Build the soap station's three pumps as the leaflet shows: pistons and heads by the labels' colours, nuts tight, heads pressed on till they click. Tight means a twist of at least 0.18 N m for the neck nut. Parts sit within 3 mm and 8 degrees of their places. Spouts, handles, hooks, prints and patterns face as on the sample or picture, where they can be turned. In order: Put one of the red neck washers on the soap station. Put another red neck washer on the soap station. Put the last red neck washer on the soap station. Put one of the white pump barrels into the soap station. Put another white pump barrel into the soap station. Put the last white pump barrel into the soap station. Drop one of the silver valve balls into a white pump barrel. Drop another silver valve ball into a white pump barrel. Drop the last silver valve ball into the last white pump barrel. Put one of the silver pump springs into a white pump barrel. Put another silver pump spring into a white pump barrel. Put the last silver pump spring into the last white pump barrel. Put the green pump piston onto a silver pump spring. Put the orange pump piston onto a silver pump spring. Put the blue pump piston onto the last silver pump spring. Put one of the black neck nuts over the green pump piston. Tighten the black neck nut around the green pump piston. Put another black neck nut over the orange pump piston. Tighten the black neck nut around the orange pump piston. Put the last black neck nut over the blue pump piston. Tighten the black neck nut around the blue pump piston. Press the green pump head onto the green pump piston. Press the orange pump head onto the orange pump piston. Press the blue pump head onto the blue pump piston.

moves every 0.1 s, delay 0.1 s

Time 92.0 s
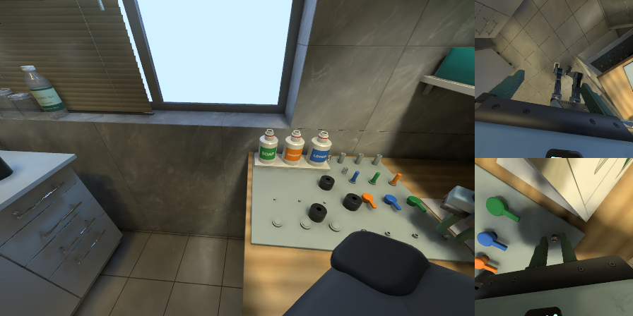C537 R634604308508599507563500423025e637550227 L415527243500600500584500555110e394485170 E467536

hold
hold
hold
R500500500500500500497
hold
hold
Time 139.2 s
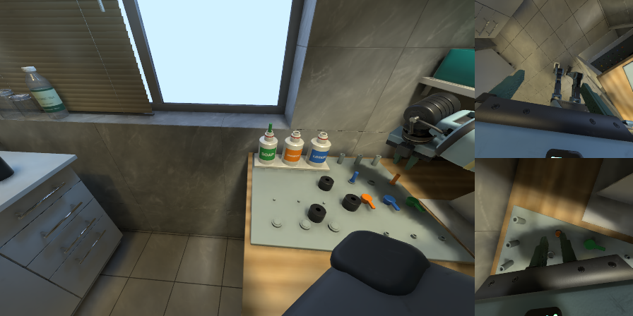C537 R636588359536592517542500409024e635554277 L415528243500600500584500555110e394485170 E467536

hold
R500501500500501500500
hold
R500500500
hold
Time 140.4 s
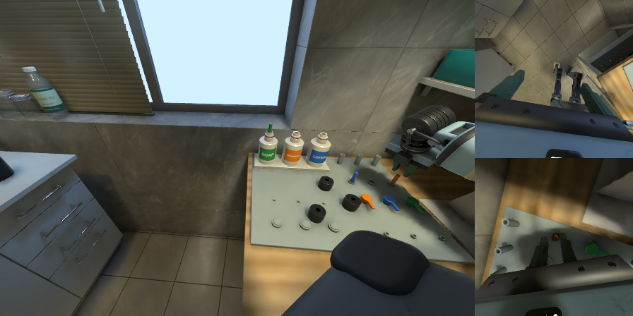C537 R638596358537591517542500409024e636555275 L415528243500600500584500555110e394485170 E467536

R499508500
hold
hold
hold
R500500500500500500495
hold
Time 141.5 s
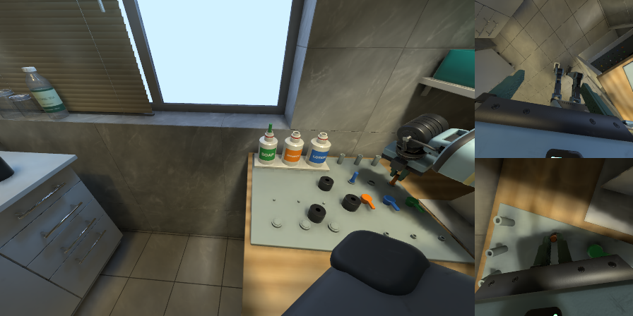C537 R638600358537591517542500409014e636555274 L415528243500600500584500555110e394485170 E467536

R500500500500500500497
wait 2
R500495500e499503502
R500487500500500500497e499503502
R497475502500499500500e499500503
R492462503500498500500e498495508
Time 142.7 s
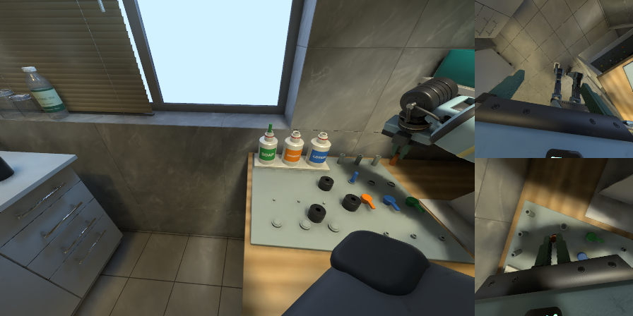C537 R627578362535592519547500412011e633551283 L415528243500600500584500555110e394485170 E467536

R458481516500492500500
R455481517500492500500
R453481517500492500500
R453481517500492500500
R454482517500492500500
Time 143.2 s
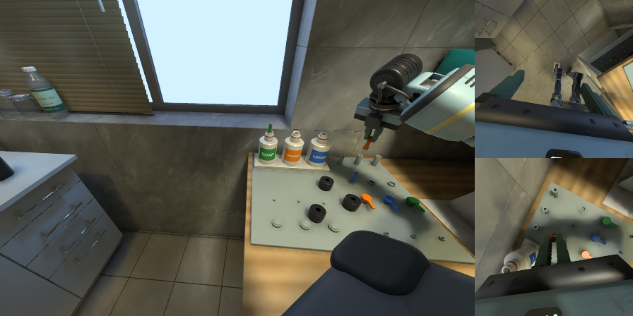C537 R604567371532591524560500420011e625544297 L415528243500600500584500555110e394485170 E467536

R454484517500492500500
R453484518500492500500
R452486518500492500500e472484524
R452488517500491500500e471483522
R452491517501491500500
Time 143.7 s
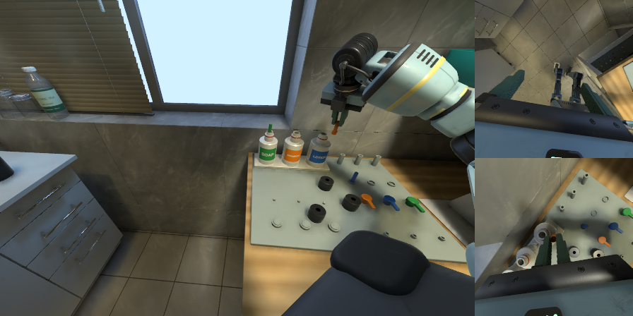C537 R578558381529591528571499430011e611536313 L415528243500600500584500555110e394485170 E467536

R452495518501492500500
R458499516500493501500
R469503511500494501500
R480504507500496500500
R490503504500498500500
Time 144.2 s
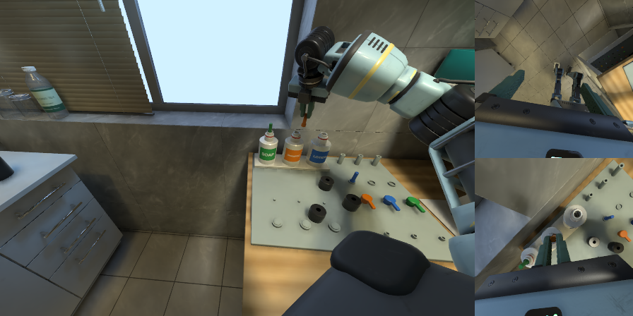C537 R555556389524592532581500441011e596530322 L415528243500600500584500555110e394485170 E467536

R496501502
hold
hold
hold
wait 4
R500509500500500499497
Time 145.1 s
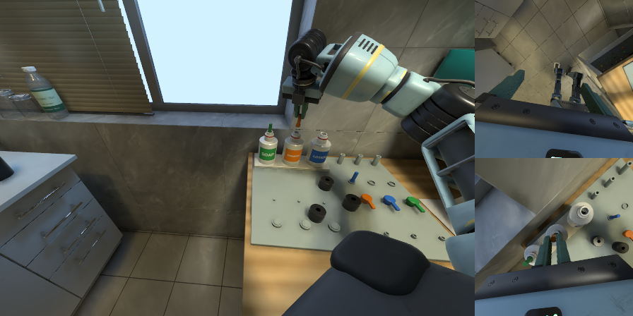C537 R552557390523592533582500442011e593530323 L415528243500600500584500555110e394485170 E467536

R501517501500500499497
R501518501500500500497
R501514500500500500497
R500513500500500500497
R500512500500500500497
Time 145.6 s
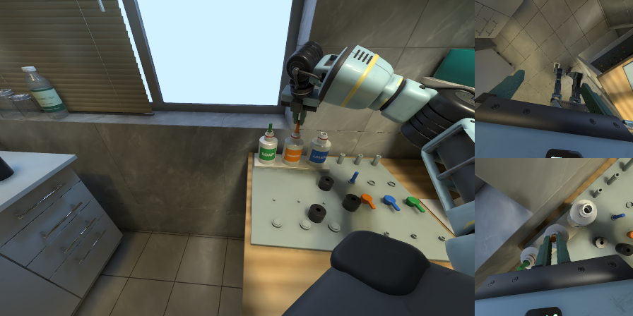C537 R552563391524591533582499442011e595533323 L415528243500600500584500555110e394485170 E467536

R500510500
R501508501499500500497
R501506501499500500497
hold
hold
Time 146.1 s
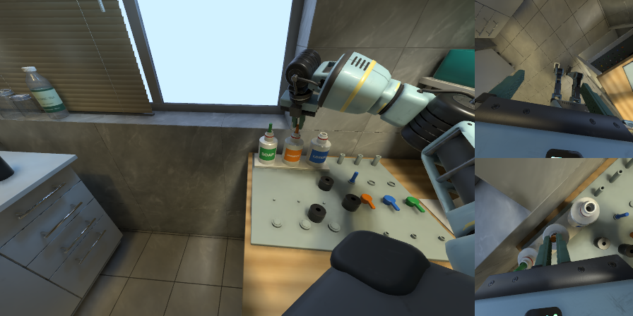C537 R552566391524591533582499442011e595534323 L415528243500600500584500555110e394485171 E467536

R500504501499500500497
R500504500499500500497
R500503500500500500497
R500501500500500500510
R500501500499500500500
hold
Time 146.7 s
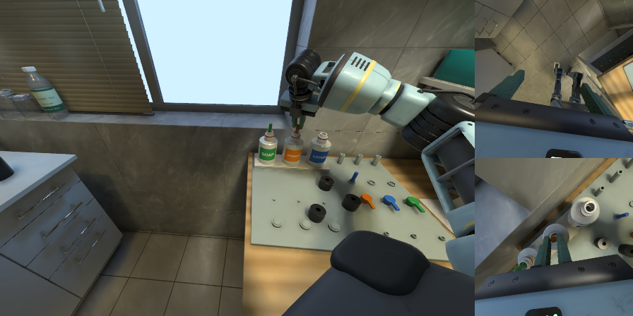C537 R552567391524591533582499442020e595534323 L415528243500600500584500555110e394485170 E467536

hold
R500498500
R500491500
R501482500
R506476497499500501500
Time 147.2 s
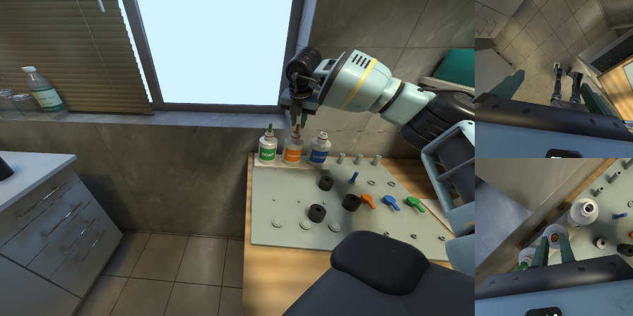C537 R552564391524591533582499442021e595534323 L415528243500600500584500555110e394485170 E467536

R512476493498500502503
R520488489496500503500e515496491
R525502486495500503500
R531512483494500504500
R536517480493500505500
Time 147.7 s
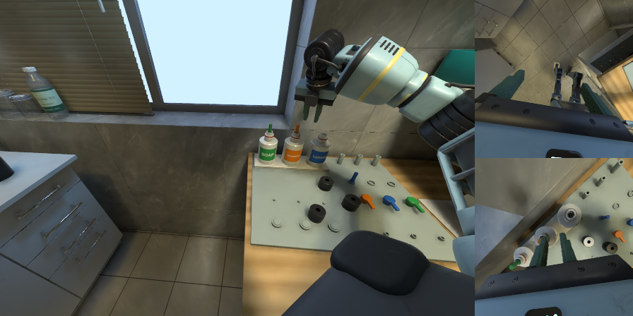C537 R562559385520594527582499442024e600532320 L415528243500600500584500555110e394485170 E467536

R539519478493500505500
R540521478492500505500
R538522479492501506500
R537524479493501506500
R536527479493500505500
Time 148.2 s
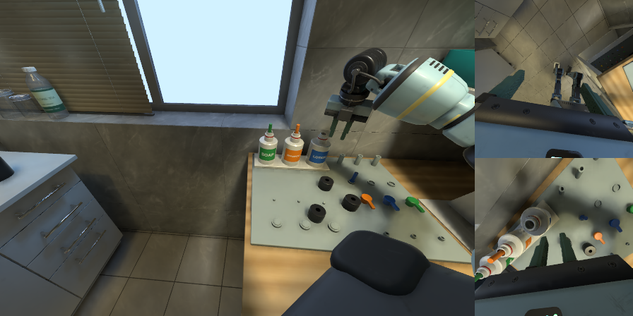C537 R583570373510599514581500442024e617540307 L415528243500600500584500555110e394485170 E467536

R535529480493500504500
R532531482494500504500
R528531485494500504500
R521526489495500503500
R513520493
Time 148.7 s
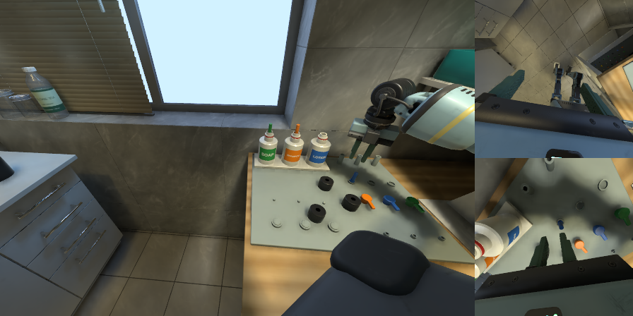C537 R600586364501600502582500442024e628545294 L415528243500600500584500555110e394485170 E467536

R507512496499500501500e503506494 Le500500501
R503506498
hold
hold
hold
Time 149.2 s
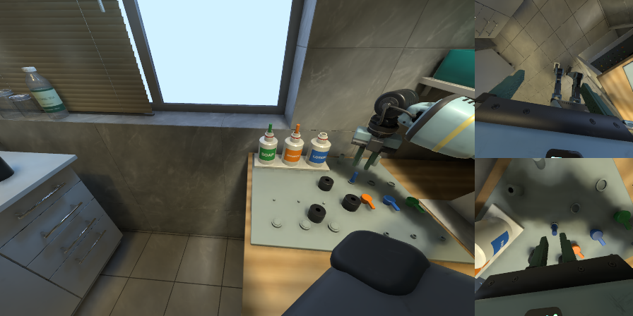C537 R603591362500600501582500442024e630547291 L415528243500600500584500555110e394485170 E467536

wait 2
R500509499
R501518498499500500500
R501521498
R500519499
R500513500
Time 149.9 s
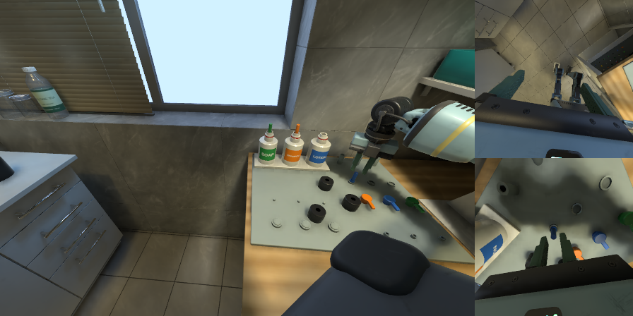C537 R603597362500600500582500442024e630547290 L415528243500600500584500555110e394485170 E467536

R500507500
hold
hold
hold
R500500500500500500495
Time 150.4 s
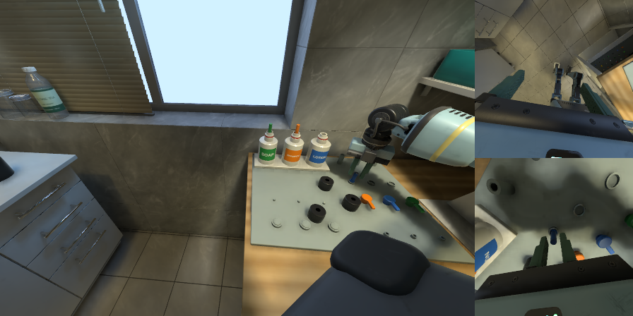C537 R603601362500600500582500442024e630547290 L415528243500600500584500555110e394485170 E467536

hold
R500500500500500500495
hold
R500500500500500500496
hold
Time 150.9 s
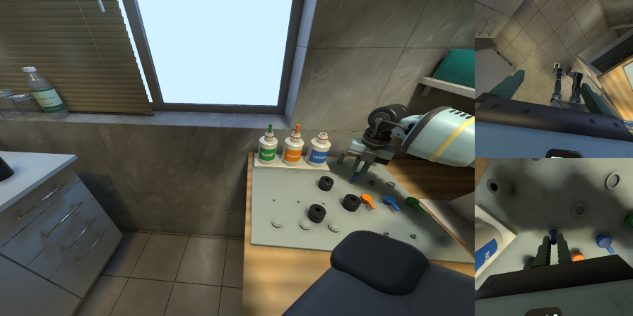C537 R603601362500600500582500442014e630547290 L415528243500600500584500555110e394485170 E467536

R500500500500500500497
hold
R500495500
R500486500
R498473502
R496460504
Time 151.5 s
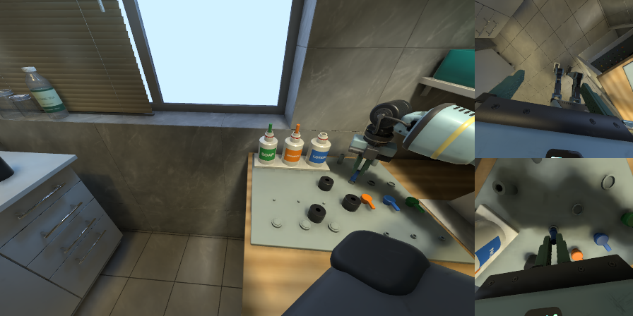C537 R603597362500600500582500442011e630547290 L415528243500600500584500555110e394485170 E467536

R493455507
R490457511
R486463514
R484468516
R481470520
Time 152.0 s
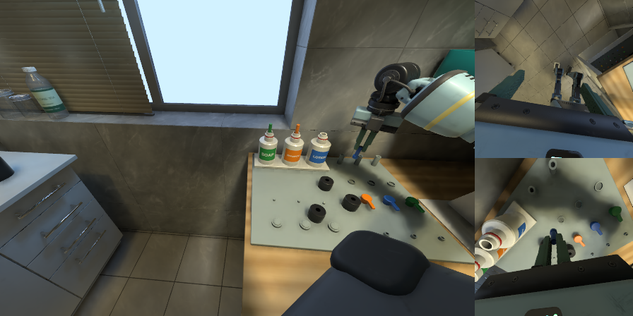C537 R597574367500600500582500442011e625544298 L415528243500600500584500555110e394485171 E467536

R476468525
R472470529e467480531
R468475532e464478529
R471483529
R477493524
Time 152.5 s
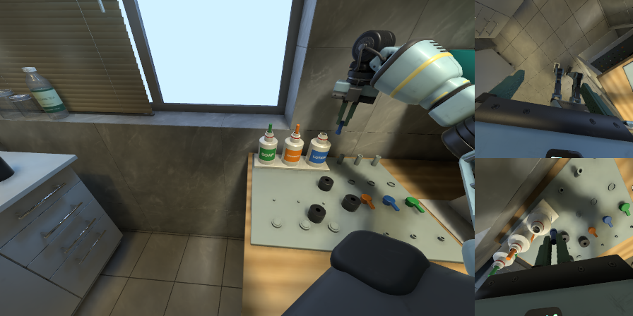C537 R583559382500600499582500442011e609535314 L415528243500600500584500555110e394485171 E467536

R485499516501500500497
R491501509
R496501504
hold
hold
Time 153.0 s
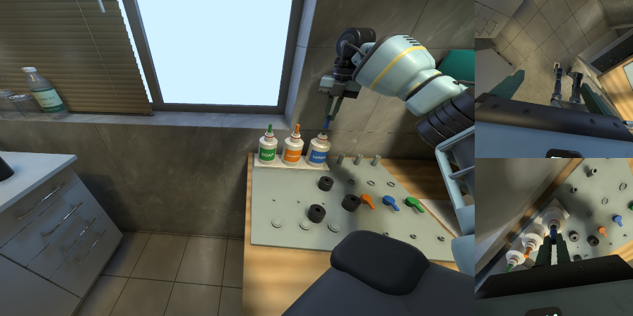C537 R577558388500600500582500442011e599531320 L415528243500600500584500555110e394485171 E467536

hold
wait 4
R500508500499500499497
R500516499498500499497
R500517499499500499497
R500514500500500499497
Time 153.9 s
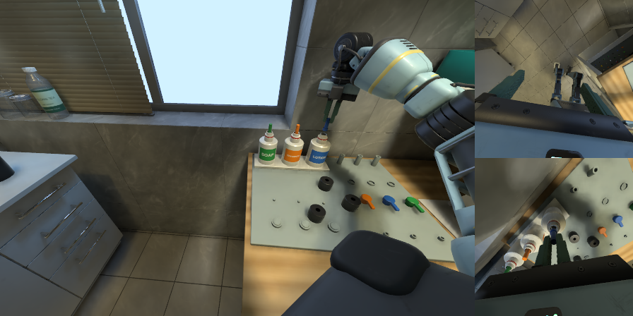C537 R577562388501600499582499442011e600533320 L415528243500600500584500555110e394485171 E467536

R500512500500500500497
R500512500500500500497
R500510500500500500497
R500508500499500500504
hold
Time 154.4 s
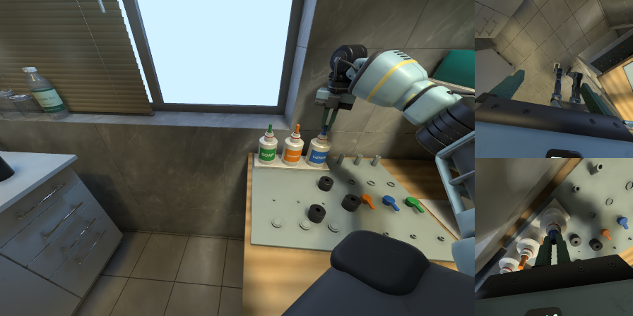C537 R577567388501600499582498442011e602535320 L415528243500600500584500555110e394485171 E467536

hold
R501502500
R501500500500500500510
hold
hold
hold
